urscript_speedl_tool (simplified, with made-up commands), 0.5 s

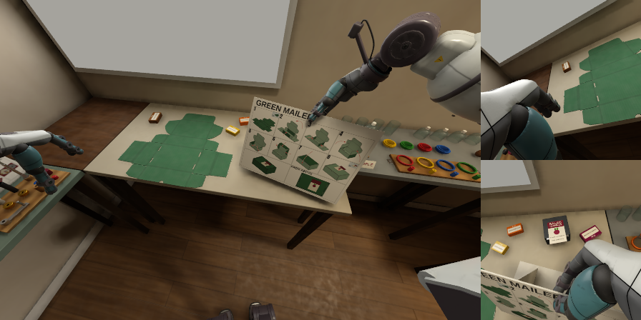R 243 317 452, -61 76 -23, 37 53 76, 0, tips 21 51 152, 30 69 154, 6 71 154. L -528 382 289, 0 100 0, 17 0 -98, 119, tips 21 13 152, 30 -130 154, 6 -130 154. Base. Head -10 50. Camera 617, 0 77 64, 100 0 0

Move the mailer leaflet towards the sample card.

right: speedl(in_tool([-0.121, 0.002, -0.058, -0.18, 0.39, 0.53]), a=5)
right: rq_move(255)
right: set_thumb([0.000, 0.000, 0.000])
right: set_index([0.000, 0.000, 0.000])
right: set_middle([0.000, 0.000, 0.000])
left: speedl(in_tool([0.000, 0.000, 0.000, 0.00, 0.00, 0.00]), a=5)
left: rq_move(0)
left: set_thumb([0.000, 0.000, 0.000])
left: set_index([0.000, 0.000, 0.000])
left: set_middle([0.000, 0.000, 0.000])
set_base([0.000, 0.000, 0.000])
set_head([0.00, 0.00])
